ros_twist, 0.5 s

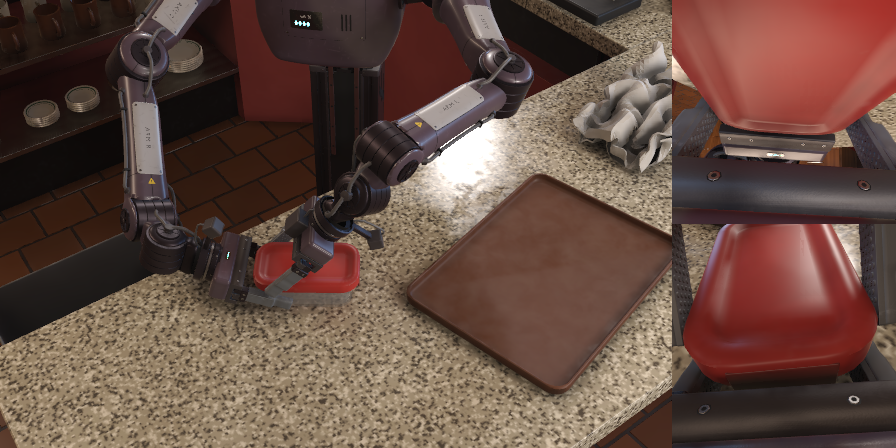R 634 29 22, -11 93 -34, 99 12 0, 78. L 636 15 63, 10 -66 -75, 99 16 0, 97. Camera 1506 298 1023, -71 -15 -69, -18 98 -2

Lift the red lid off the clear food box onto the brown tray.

right_twist: {linear: {x: 0.001, y: -0.001, z: -0.008}, angular: {x: 0.00, y: 0.00, z: 0.00}}
right_gripper: {position: 0.068}
left_twist: {linear: {x: -0.001, y: 0.001, z: 0.024}, angular: {x: 0.00, y: 0.00, z: 0.00}}
left_gripper: {position: 0.087}
